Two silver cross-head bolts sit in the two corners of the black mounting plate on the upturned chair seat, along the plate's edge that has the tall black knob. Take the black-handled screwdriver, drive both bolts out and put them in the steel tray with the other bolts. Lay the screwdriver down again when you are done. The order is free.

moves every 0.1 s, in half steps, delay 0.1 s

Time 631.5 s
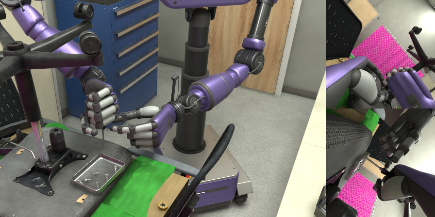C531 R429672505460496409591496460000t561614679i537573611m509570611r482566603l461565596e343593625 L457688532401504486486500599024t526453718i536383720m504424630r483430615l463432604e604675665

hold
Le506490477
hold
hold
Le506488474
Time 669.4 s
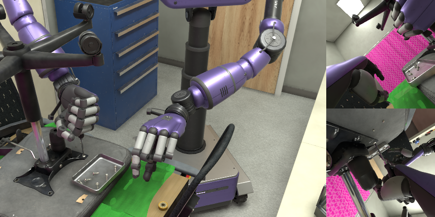C531 R417666494479471407592527471000t561614679i536573611m509566613r482566603l461565596e342580621 L485702481478571433531570564025t526454718i537381720m503424630r482430616l463431604e609635616

hold
Ri499498495
hold
Rm499517498
hold
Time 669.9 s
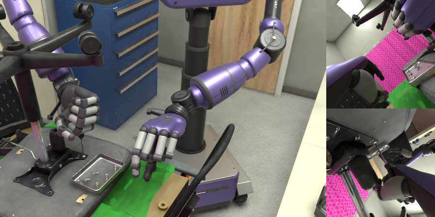C531 R417666494480470407592527471000t561614679i536573611m510566613r482566603l461565596e342580621 L485702481478571433531570564025t526454718i537381720m503424630r482430616l463431604e609635616

R481516503
R481516503483480541500
R482516505481482542500
R482516505481482542500m499517498
R481516503481482542500
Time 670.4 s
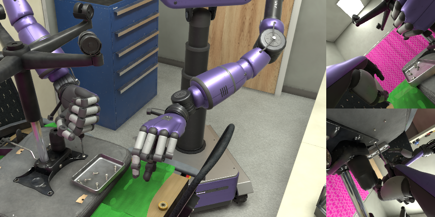C531 R417665494479469407591527470000t561614679i536574611m509567613r482566603l461565596e342581621 L485702481478571433531570564025t526454718i537381720m503424630r482430616l463431604e609635616

R480516501481482542500m499515499
hold
R478518501480482540500i500498494m500515499
hold
hold
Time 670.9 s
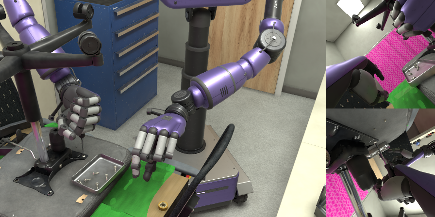C531 R418665495479466408591528469000t561614679i536574611m509567614r482566603l461565596e342582622 L485702481478571433531570564025t526454718i537381720m503424630r482430616l463431604e609635616

R475518500
hold
R473518501
R469518501480488535500i500497494
R465518503478496535500
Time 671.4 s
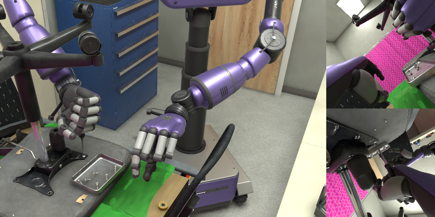C531 R417665495478466408591527468000t561614679i536574611m510567614r482566603l461565596e342583622 L485702481478571433531570564025t526454718i537381720m503424630r482430616l463431604e609635616

R464520508478506535500
R461520512480516535500
R461522516483520536500
R465522519483518536500m500514497
R469522519486512537500
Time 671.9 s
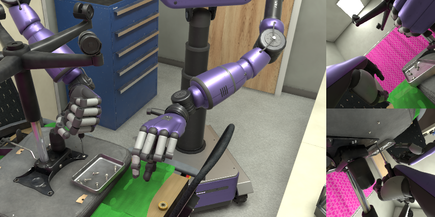C531 R411665498453466418579525444000t561614679i536573611m509567615r482566603l461565596e344594623 L485702481478571433531570564025t526454718i537381720m503424630r482430616l463431604e609635616

R475522518488506538500
R480522513
R482522509489488540500e508520498
hold
hold
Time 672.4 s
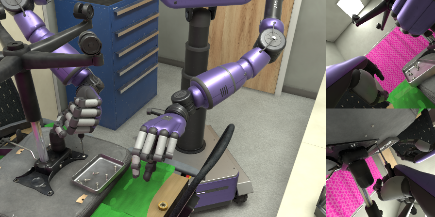C531 R408665500446466423574524437000t561614679i536573611m510567615r482566603l461565596e345599624 L485702481478571433531570564025t526454718i537381720m503424630r482430616l463431604e608635616

hold
hold
R487522509m499513496
hold
R488522511491486543500
R489522513
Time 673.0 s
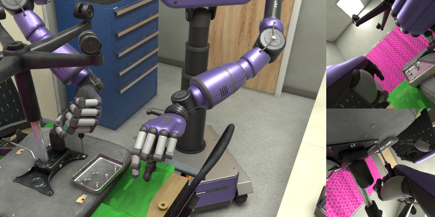C531 R409665500446465423574524437000t561614679i536573611m509567615r482566603l461565596e345599624 L485702481478571433531570564025t526454718i537381720m503424630r482430616l463431604e608635616

R489524513
R489526513493486542500
Rm500513496
R486526512494486544500
hold
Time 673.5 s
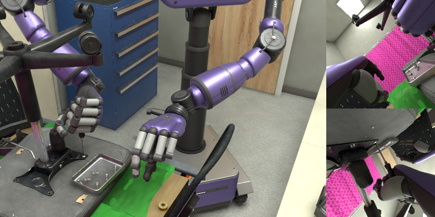C531 R409665501447464423574524438000t561614679i536573611m509567614r482566603l461565596e345599624 L485702481478571433531570564025t526454718i537381720m503424630r482430616l463431604e608635616

Ri500497493
hold
hold
R489528508497482545500
R492528506498476547500i500498494
R493528504496470548500m500514497
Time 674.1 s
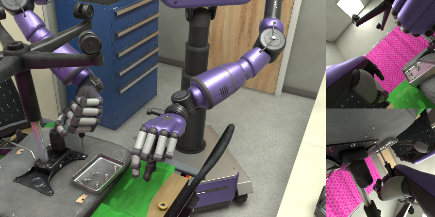C531 R410665501449464422576524439000t561613679i536573611m509566613r482566603l461565596e345597624 L485702481478571433531570564025t526454718i537381720m503424630r482430616l463431604e608635616

R494530501495464546500
R495530498495458546500
R495530496495456546500
R495532496494456544500
R495530496491454543500
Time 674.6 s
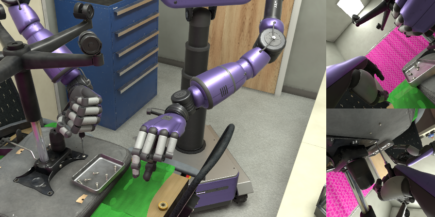C531 R414665497467464413587525457000t561613679i536573611m509566613r482566603l461565596e343587622 L485702481478571433531570564025t526454718i537381720m503424630r482430616l463431604e608635616

R496530497487454543500
R495530498485458544500
R490530503485468544500m500514498
hold
hold
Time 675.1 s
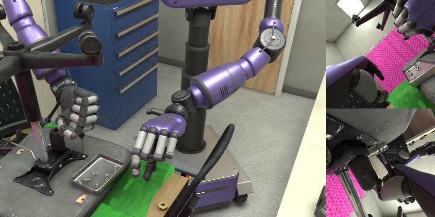C531 R419665495487467407594526477000t561613679i536573611m510566614r482566603l461565596e342580621 L485702481478571433531570564025t526454718i537381720m503424630r482430616l463431604e608635616

hold
hold
Rm500514497
hold
hold
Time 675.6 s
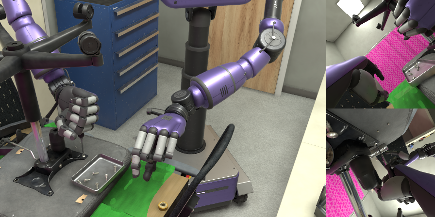C531 R419666495488467406593528478000t561613679i537573611m509566616r482566603l461565596e342579621 L485702481478571433531570564025t526454718i537381720m503424630r482430616l463431604e608635616

Rm500513496
Ri499498495
R485524506478488535500
R487524505479488534500
R490522503483488532500
R494522501486490528500
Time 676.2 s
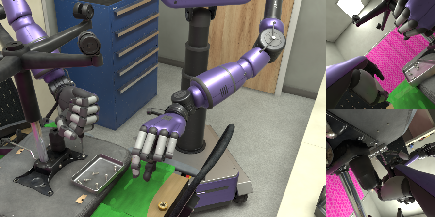C531 R419666495488467406593528478000t561613679i536573611m509566616r482566603l461565596e342579621 L485702481478571433531570564025t526454718i537381720m503424630r482430616l463431604e608635616

R496520502486492525500m501513496
R497518504487492523500i499498495m501513496
R496514502486490521500m500513495
R498512501487490518500
R496512502489492517500m500512494
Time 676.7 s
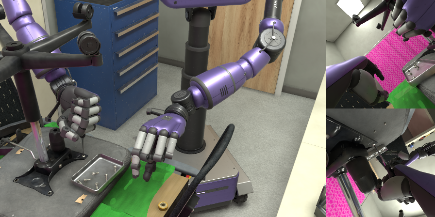C531 R420667494487470405594528479000t561613679i536573611m510569615r482566603l461565596e342580621 L485702481478571433531570564025t526454718i537381720m503424630r482430616l463431604e608635616

R495510503
R495510503m500512494
Ri500498496m500512494
hold
Rm500511493
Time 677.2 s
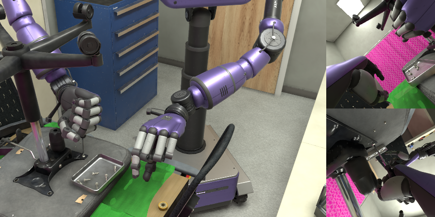C531 R421667493488470405594528479000t561613679i536573611m509569614r482566603l461565596e342580621 L485702481478571433531570564025t526454718i537381720m503424630r482430616l463431604e608635616

R491510505491494516500
R496508505491494514500
R499504503492494511500
R504504503493496508500i500498497m501511495
R503502501496496505500
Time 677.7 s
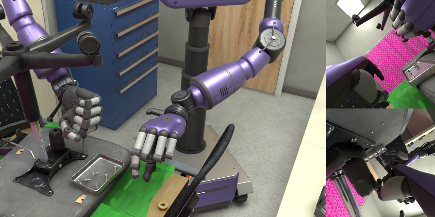C531 R422668494486472405594526478000t561613679i536573610m509571611r482566603l461565596e342581621 L485702481478571433531570564025t526454718i537381720m503424630r482430616l463431604e608635616

R504502503498496501500
R501502502501496497500
R502500504503496494500t499501499m500507497
R504498503503496494500i500499499m500506498
Rm500505498r500499500
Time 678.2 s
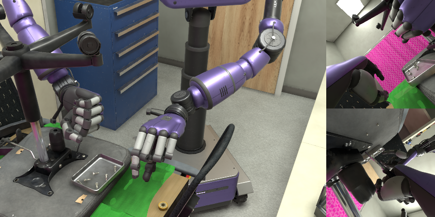C531 R423669494486476404596521480000t561613679i536572609m510577608r482566603l461565596e342581621 L485702481478571433531570564025t526454718i537381720m503424630r482430616l463431604e608635616

Rm500504499
R498500501i501500500m500503499
Rm500502499
R499498503502502499500m500502500r500500499
Ri500500501m499501500
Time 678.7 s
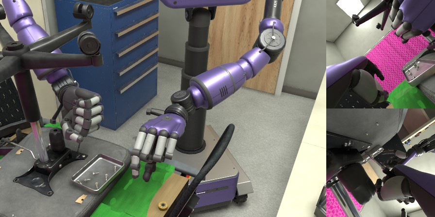C531 R423669493486476404596521480000t561613679i537573610m510576608r483566603l461565596e342581621 L485702481478571433531570564025t526454718i537381720m503424630r482430616l463431604e608635616

R502494504501500497500m499501500 L497496506501500502500
R504488507501498497500m500500501r500500499 L492496511503500510500
R507484510502498495500m500499501 L484496520505502518500r501500500
R511484512502496492500i500501501m500498501 L478496527506504524500e493528522
R514486513502494490500i500501502m500498502r500500499 L475494534509504529500e494540531
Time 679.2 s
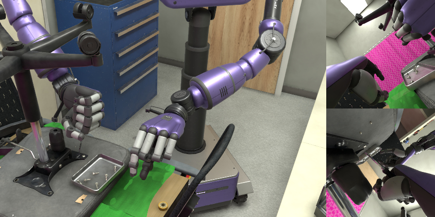C531 R425666495486478403597517482000t561613679i536573610m509574610r483566603l461565596e342578621 L481702484469571436524571567025t526454718i537381720m503424630r483430616l463431604e609639618

R516492517502494487500m500497502 L472496537512504535500
R520498516503494485500m500497503 L470492541511504537500r499500500
R524502519503494485500m500498501 L471492543511504537500
R521506518501492486500i499500501 L472492542513506536500
R521510518501492486500 L474490541513506536500e498514513
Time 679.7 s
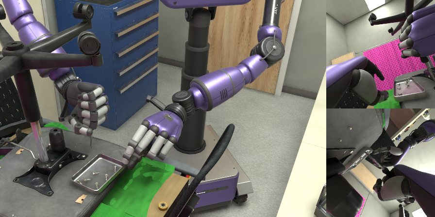C531 R430667499489483402599504488000t561613679i536574611m509570612r483566602l461565596e342579621 L472701495444564447505566575025t526454718i537381720m503424630r482430616l463431604e611648626

R520512516501494486500 L475488543514506535500e498510510
R519510515502494487500 L474488545515506533500e497516515
R514508513502494490500 L478490544517506532500e497520520
R510506510502496492500 L480488543518506534500e497520520
R508504507i501500500 L481488544518508534500e497520520
